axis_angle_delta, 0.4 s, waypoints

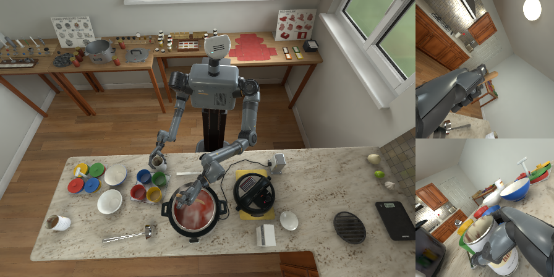R 458 -337 74, 81 52 -27, 55 -84 1, 62, tips 17 3 124, 27 80 125, 6 83 125, -16 84 121. L 743 -117 472, 13 -99 1, -99 -13 7, 0, tips 57 -99 77, 25 -46 57, 6 -44 53, -14 -42 47. Base. Camera 922 70 1272, -51 -7 -86, -11 99 -1

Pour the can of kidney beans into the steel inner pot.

right position: 0.0 0.0 0.1; rotation: 0.95 0.27 -0.15 0.1; gripper: 4.8; thumb: 0.0 2.4 0.0; index: -0.1 -1.7 -0.2; middle: 0.0 -0.9 -0.1; ring: 0.0 -0.5 0.0
left position: 0.1 0.0 -0.1; rotation: 0.01 0.49 0.87 0.2; index: 0.0 -0.2 -0.1; middle: 0.0 -0.3 -0.1; ring: 0.0 -0.1 -0.1
base: 0.0 0.0 0.0
